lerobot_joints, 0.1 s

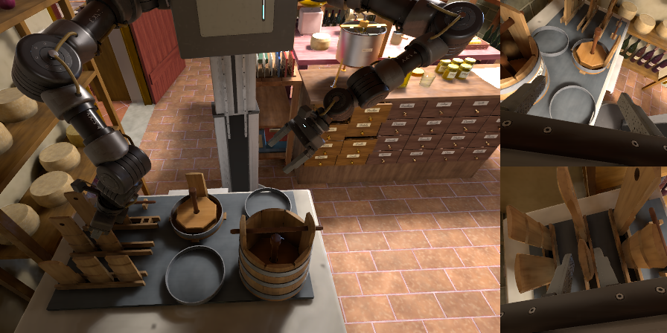R joints 83 25 -135 78 -73 -13 67, 499 -446 138, -7 -57 -82, -99 12 0, 31. L joints 78 43 -117 121 -13 -10 -114, 416 75 255, 11 -76 -64, -99 -14 0, 110. Torso joints 935. Base. Camera 973 -92 774, -71 10 -70, 16 99 -1
{"right_j1.pos": 82.6, "right_j2.pos": 25.1, "right_j3.pos": -135.2, "right_j4.pos": 77.8, "right_j5.pos": -72.8, "right_j6.pos": -12.7, "right_j7.pos": 66.5, "right_grip.pos": 28, "left_j1.pos": 78.0, "left_j2.pos": 43.4, "left_j3.pos": -116.7, "left_j4.pos": 121.4, "left_j5.pos": -12.8, "left_j6.pos": -10.3, "left_j7.pos": -114.3, "left_grip.pos": 100, "t1.pos": 935.0, "forward.pos": 0.0, "left.pos": 0.0, "turn_left.pos": 0.0}

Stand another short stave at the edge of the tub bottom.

{"right_j1.pos": 82.6, "right_j2.pos": 25.1, "right_j3.pos": -135.2, "right_j4.pos": 77.9, "right_j5.pos": -72.8, "right_j6.pos": -12.7, "right_j7.pos": 66.5, "right_grip.pos": 0, "left_j1.pos": 78.0, "left_j2.pos": 43.4, "left_j3.pos": -116.7, "left_j4.pos": 121.4, "left_j5.pos": -12.8, "left_j6.pos": -10.4, "left_j7.pos": -114.3, "left_grip.pos": 100, "t1.pos": 935.0, "forward.pos": 0.0, "left.pos": 0.0, "turn_left.pos": 0.0}
